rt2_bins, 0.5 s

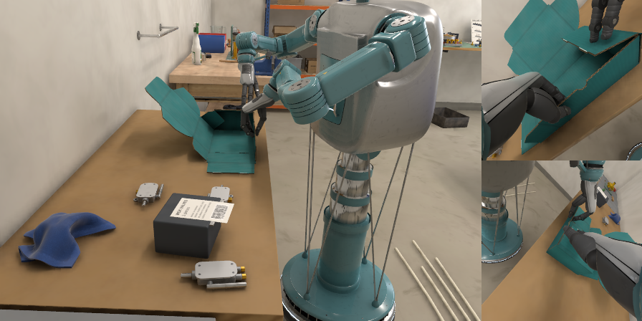R 325 -281 953, -6 -18 -98, 31 93 -19, 29, tips 55 104 74, 27 143 97, 5 153 101. L 364 -49 905, -5 1 -100, -97 25 5, 0, tips 16 -39 123, 21 -51 125, 4 -52 124. Base. Camera 700 1126 1331, -22 -89 -40, -97 23 2

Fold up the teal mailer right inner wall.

0 129 132 119 87 141 128 175 128 128 128 128 128 128 127 128 129 128 128 128 128 128 128 255 128 128 128 128 128 128 128 128 128 128 128 128
